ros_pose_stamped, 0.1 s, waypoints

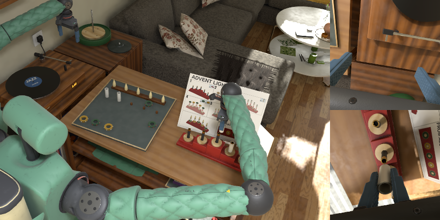R 752 -459 213, 0 0 -100, 100 3 0, 20. L 859 544 290, 0 0 -100, 0 100 0, 110. Camera -398 -708 1361, 66 32 -69, 49 -87 6
right_pose: {position: {x: 0.7517, y: -0.4586, z: 0.2128}, orientation: {x: 0.695, y: 0.719, z: -0.001, w: 0.000}}
right_gripper: {position: 0.0203}
left_pose: {position: {x: 0.8594, y: 0.5441, z: 0.2905}, orientation: {x: 0.000, y: -1.000, z: 0.000, w: 0.001}}
left_gripper: {position: 0.1100}

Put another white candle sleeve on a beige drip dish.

right_pose: {position: {x: 0.7514, y: -0.4508, z: 0.2030}, orientation: {x: 0.694, y: 0.720, z: -0.001, w: 0.000}}
right_gripper: {position: 0.0113}
left_pose: {position: {x: 0.8596, y: 0.5438, z: 0.2904}, orientation: {x: 0.000, y: -1.000, z: 0.000, w: 0.001}}
